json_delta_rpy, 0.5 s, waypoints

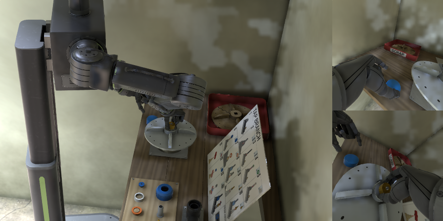R 381 15 104, 0 1 -100, 73 68 1, 22, tips 11 19 105, 20 53 105, 5 54 105, -8 33 50, -18 33 45. L 314 176 74, 47 -57 -67, -77 -63 -1, 43, tips 13 -1 105, 13 -77 106, 5 -36 62, -9 -34 55, -18 -33 50. Base. Camera 94 -1470 1279, 14 79 -59, 99 -13 6

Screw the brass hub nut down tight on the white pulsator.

{"right": {"position": {"x": -0.9, "y": -1.7, "z": -0.7}, "rotation": {"roll": -0.6, "pitch": -0.1, "yaw": -38.6}, "grip": 0.10, "thumb": {"thumb_x": 3.3, "thumb_y": 12.8, "thumb_z": -2.5}, "index": {"index_x": -1.0, "index_y": -5.3, "index_z": -1.7}, "middle": {"middle_x": -0.1, "middle_y": -4.9, "middle_z": -2.0}, "ring": {"ring_x": -0.1, "ring_y": 1.0, "ring_z": -2.0}, "little": {"little_x": 0.0, "little_y": 1.0, "little_z": -2.0}}, "left": {"position": {"x": 0.0, "y": 1.3, "z": -0.2}, "grip": 0.54, "thumb": {"thumb_x": 0.6, "thumb_y": 0.3, "thumb_z": 0.0}, "index": {"index_x": 0.0, "index_y": 0.1, "index_z": 0.0}, "middle": {"middle_x": 0.0, "middle_y": 0.0, "middle_z": 0.1}, "ring": {"ring_x": -0.1, "ring_y": 0.0, "ring_z": -0.8}, "little": {"little_x": 0.2, "little_y": 0.0, "little_z": 0.1}}, "base": {"forward": 0.0, "left": 0.1, "turn_left": 0.0}}
